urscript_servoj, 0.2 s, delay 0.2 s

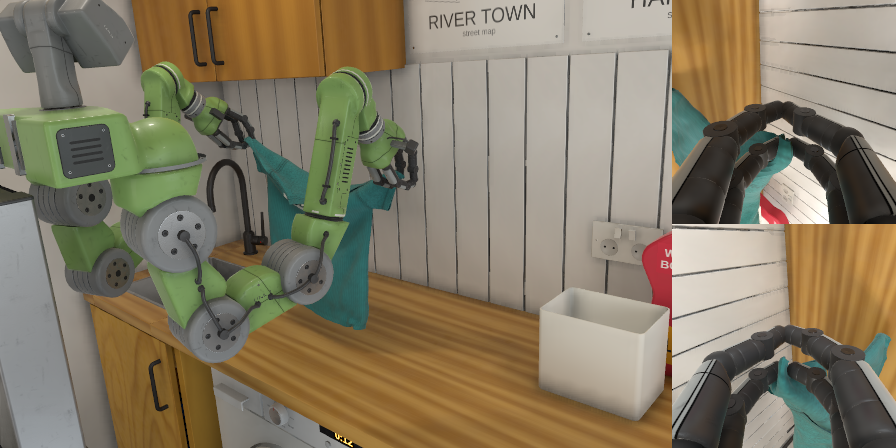R joints 8 14 78 71 119 165 -73, 586 -210 1325, 70 13 -70, -71 2 -70, 0, tips 18 -4 147, 18 6 148, -18 10 147, -18 -6 149. L joints 20 12 90 66 90 -161 -110, 553 293 1378, 77 -3 -63, 63 5 77, 0, tips 18 3 147, 18 -6 149, -18 -5 148, -18 10 148. Torso joints 758. Base. Camera -300 -1005 1567, 64 72 -27, 74 -67 -8
servoj([0.1337, 0.2403, 1.3610, 1.2451, 2.0734, 2.8847, -1.2779]) # right
rq_move(255) # right
set_thumb([0.018, -0.004, 0.147]) # right
set_index([0.018, 0.006, 0.148]) # right
set_middle([-0.018, 0.010, 0.147]) # right
set_ring([-0.018, -0.006, 0.149]) # right
servoj([0.3513, 0.2036, 1.5687, 1.1488, 1.5794, -2.8088, -1.9127]) # left
rq_move(255) # left
set_thumb([0.018, 0.003, 0.147]) # left
set_index([0.018, -0.006, 0.149]) # left
set_middle([-0.018, -0.005, 0.148]) # left
set_ring([-0.018, 0.010, 0.148]) # left
set_torso([0.758])
set_base([0.000, 0.000, 0.0000])

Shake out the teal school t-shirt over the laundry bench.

servoj([0.1618, 0.3612, 1.3904, 1.1829, 2.1074, 2.8841, -1.2930]) # right
set_thumb([0.018, 0.023, 0.130]) # right
set_index([0.018, -0.033, 0.121]) # right
set_middle([-0.018, -0.027, 0.123]) # right
set_ring([-0.018, 0.033, 0.121]) # right
servoj([0.3602, 0.2083, 1.5752, 1.1423, 1.5791, -2.7967, -1.8982]) # left
rq_move(254) # left
set_thumb([0.018, -0.024, 0.131]) # left
set_index([0.018, 0.034, 0.121]) # left
set_middle([-0.018, 0.032, 0.121]) # left
set_ring([-0.018, -0.028, 0.123]) # left
set_base([0.000, 0.000, 0.0002])
